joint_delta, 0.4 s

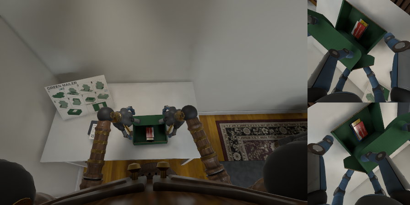R joints -32 -19 17 116 18 -77 3, 469 -110 208, 26 30 -92, 93 17 32, 134, tips 0 -108 179, 26 -5 176, 4 45 178, -35 0 179. L joints -17 -17 9 115 20 -82 -2, 471 118 211, 22 -34 -91, -95 14 -28, 141, tips 0 108 179, 34 0 179, 0 -52 179, -35 0 179. Torso joints 713. Base. Camera 98 -4 1139, 48 -3 -88, -6 -100 0

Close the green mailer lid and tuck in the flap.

R547473486465630590558511t500500501i528518507m495509501r501499500 L519454496477604614575499t500500500i500499500m500500500r501500500 B500500500
